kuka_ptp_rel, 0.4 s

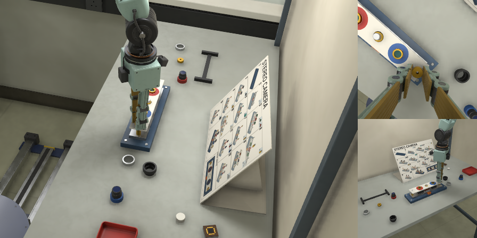R joints -17 40 122 0 18 -17, 640 191 893, 0 0 -100, 56 -83 0, 25. Torso joints 165. Base. Camera 889 -829 1851, -9 74 -67, 98 19 8

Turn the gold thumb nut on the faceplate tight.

PTP_REL {A1 0.01, A2 -0.02, A3 0.09, A4 0.14, A5 -0.19, A6 35.11}
GRIP(0.4)
